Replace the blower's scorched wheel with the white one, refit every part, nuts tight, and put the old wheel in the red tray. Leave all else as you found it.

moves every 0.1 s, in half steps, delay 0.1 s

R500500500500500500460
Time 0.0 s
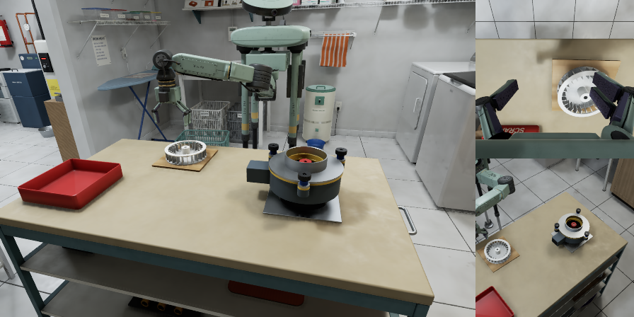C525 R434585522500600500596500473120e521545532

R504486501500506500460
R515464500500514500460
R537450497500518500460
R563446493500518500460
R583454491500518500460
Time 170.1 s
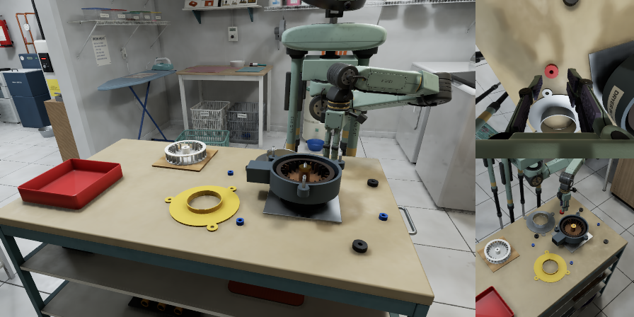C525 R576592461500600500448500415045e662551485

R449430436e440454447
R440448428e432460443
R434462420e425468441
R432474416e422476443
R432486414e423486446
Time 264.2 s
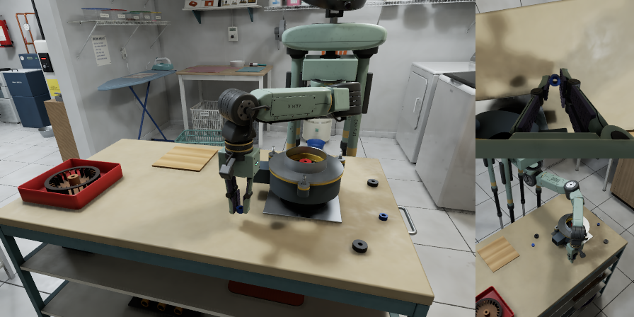C525 R501596396500600500407500536017e574548447

R542414500500468500500
R558424499502470499500
R571434499502470499500
R582450500500468500500
R590462500500468500500
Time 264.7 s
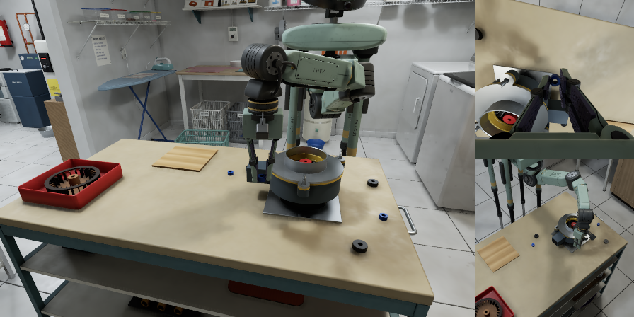C525 R515575396499600500400499507017e583537451

R594476500502468499500
R588488500502470499500
R565504499502470499500
R539512498501470497500
R517512501501482497500
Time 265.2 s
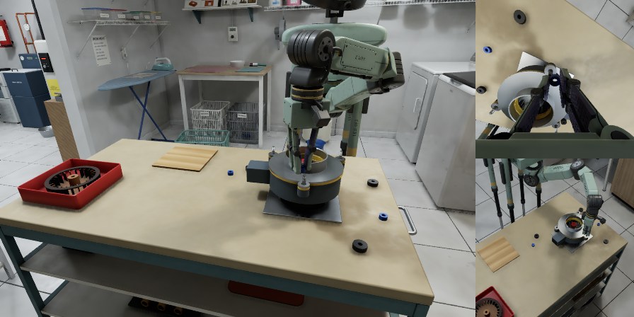C525 R537571396499600500403499477017e603531454

R504504501
hold
R500500500500500500500
hold
R500508500
R500516500
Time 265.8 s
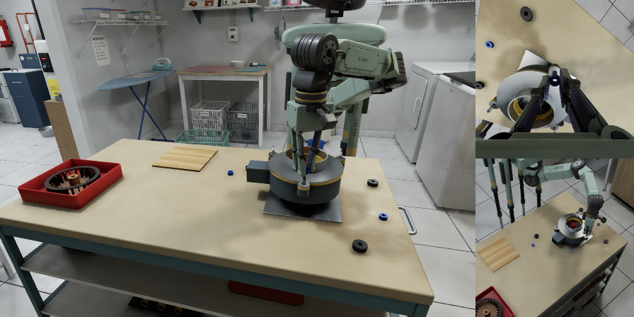C525 R538572396500600500404500472017e604531455

R500520500
R500518500
R500518500
R500518500
R500518500
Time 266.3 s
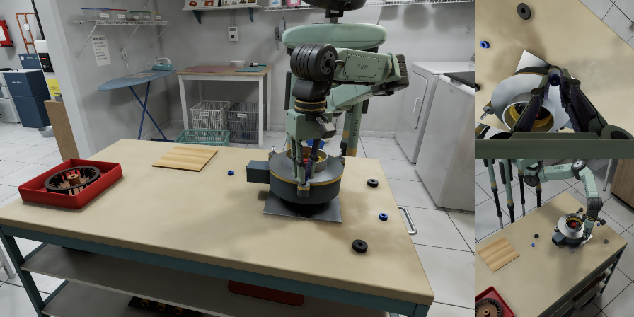C525 R538578396500600500404500472017e606533454

R500516500
R500510500
hold
hold
R500500500
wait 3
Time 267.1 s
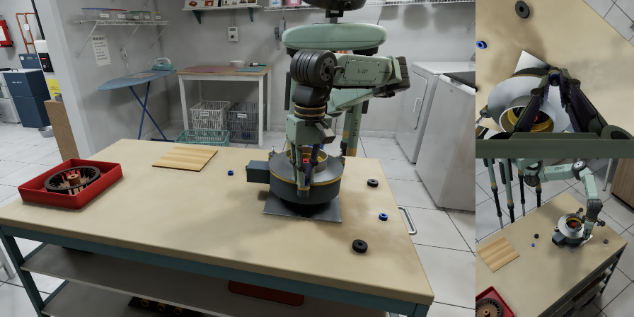C525 R538580396500600500404500472017e607534454

R500500500500500500528
hold
hold
hold
hold
hold
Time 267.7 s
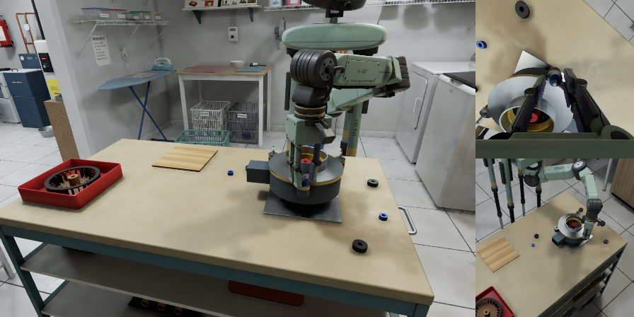C525 R538580396500600500404500472037e607534454

hold
hold
R501492497500496500500
R506474494500484500500
R517466482500474500500
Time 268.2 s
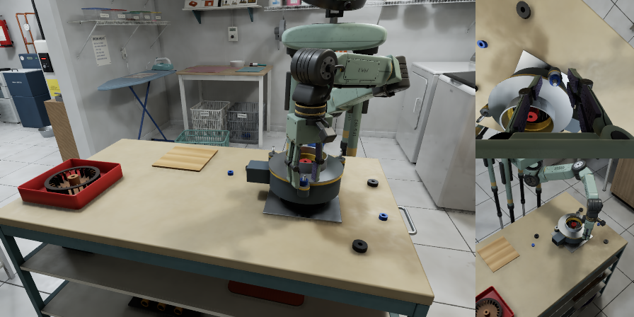C525 R539579396500600500405500470045e606534454

R541476462500466500500
R561494441500462500500
R572512430500462500500
R571528432500464500500
R566548436500464500500
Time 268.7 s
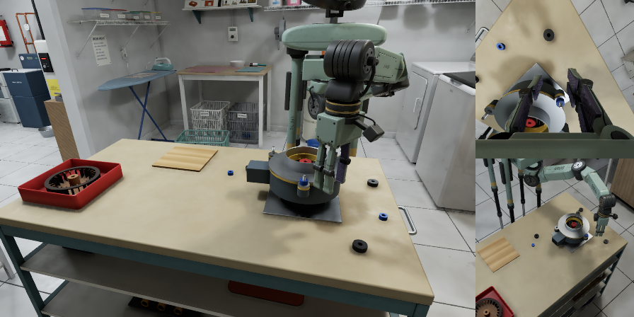C525 R553576383500600501420500440045e606534454

R560568442497462499500
R543586457497464499500
R529590472500464500500
R515578487500462500500
R505556494497468499500
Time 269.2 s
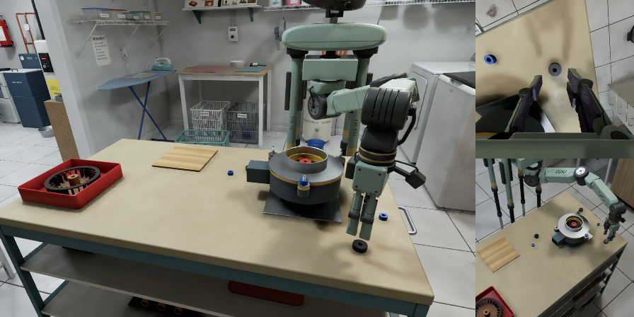C525 R565597371500600501445500416045e608544450

R500526500
hold
R500498500500500500500
hold
hold
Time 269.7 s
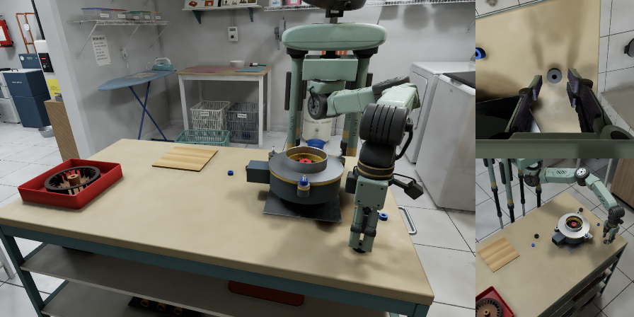C525 R565602370500600500455500411045e610546449

R500514500
R500528500
R500530500
R500522500
R500512500
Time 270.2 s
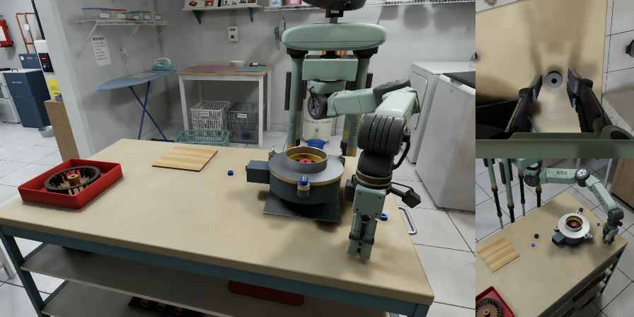C525 R565607370500600500454500411045e610548449

hold
hold
R500498500500500500472
hold
R500500500
hold
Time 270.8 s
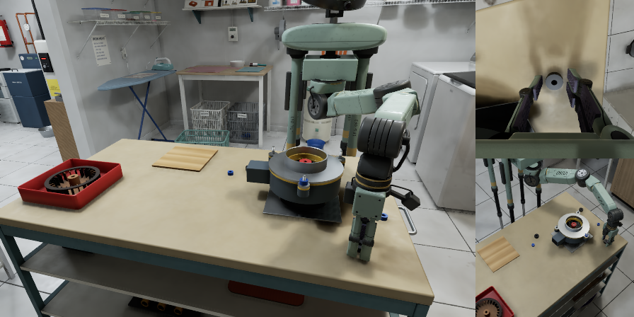C525 R565608370500600500455500411042e611549449

hold
hold
hold
hold
hold
